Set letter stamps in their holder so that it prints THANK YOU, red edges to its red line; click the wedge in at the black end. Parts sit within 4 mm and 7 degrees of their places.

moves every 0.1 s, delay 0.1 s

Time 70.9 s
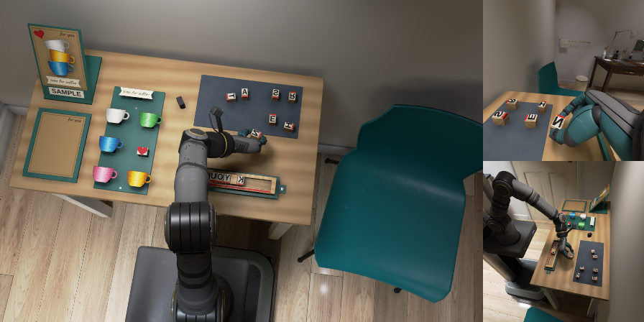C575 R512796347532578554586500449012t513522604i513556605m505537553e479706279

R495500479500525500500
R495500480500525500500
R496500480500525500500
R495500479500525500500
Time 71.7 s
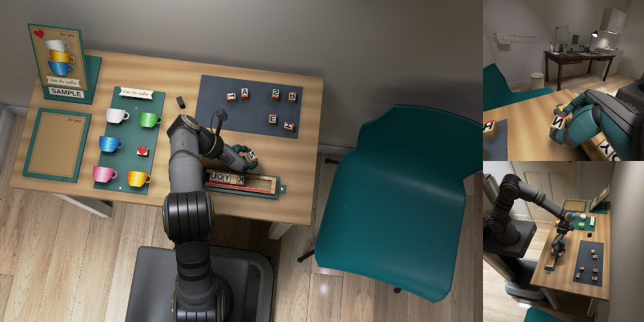C575 R509796332557577528543500410012t513522604i513556605m505537553e478710285

R496500480500525501500
R497500479499525500500
R498500481499525500500
R498500483500525500500
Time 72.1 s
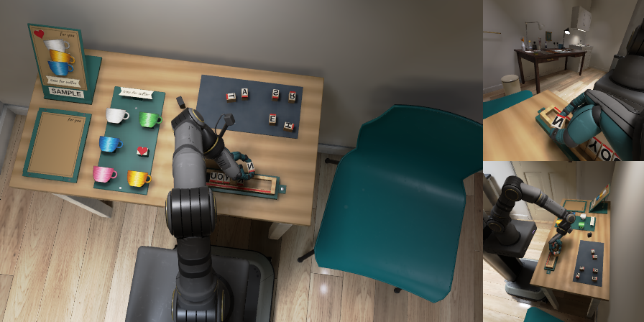C575 R507796324563577507511500401011t513522604i513556605m505537552e479711286

R499500487500523500500
R499500491500519500500
R500500494500513500500
R500500497
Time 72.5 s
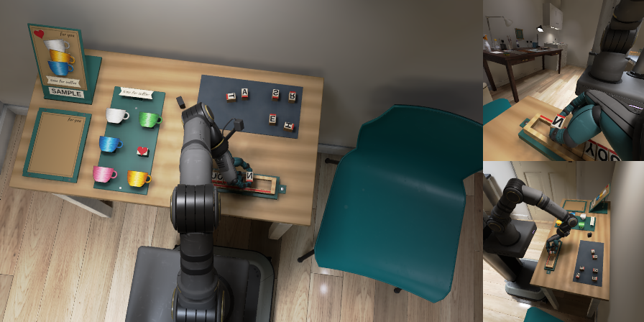C575 R507796320563577494489500401011t513522604i513556605m505537552e481713288

R500500499500503500500
R500499500
hold
hold
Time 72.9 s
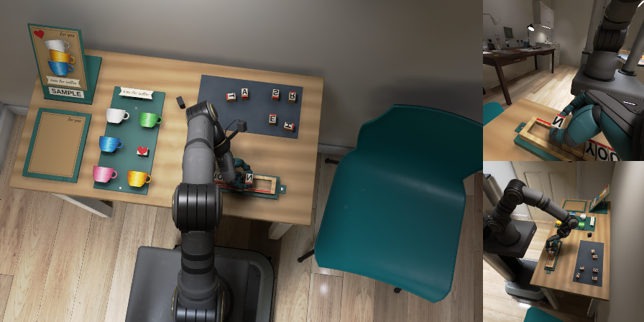C575 R507796319563577491485501401011t513522604i513556605m505537552e481713288

hold
hold
R501505500500499500500
R501511499500498500500
R499515499
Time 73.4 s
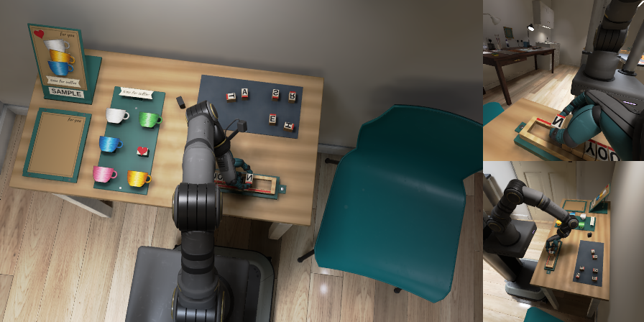C575 R507797319563577491486501401011t513522604i513556605m505537552e481714289

R498515500
R497514501
R497512501
R498510501500500501500
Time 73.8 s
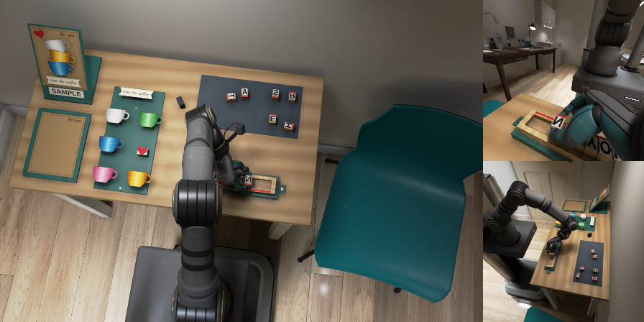C575 R506802319563577492487500401011t513522604i513556605m505537552e481716291

R499508500t500510498i501491498
R500505500t500503499i500497499
Rt500499500i500501500
Rt500499500
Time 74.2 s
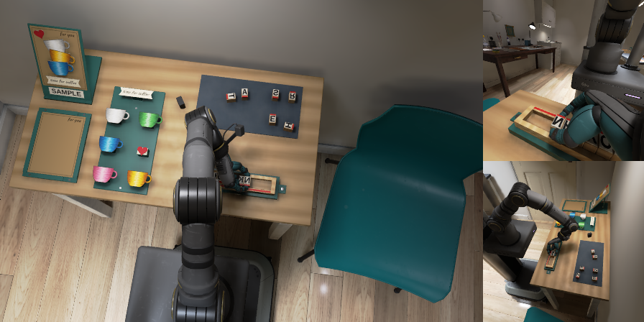C575 R505804319562578492487500401014t513521604i513558605m505537552e481717292

Rt500498500i500501500
Rt500498500i500502500
Rt500497500i500503500
Ri500502500m500500501
Rt500498500i500502500m500499505
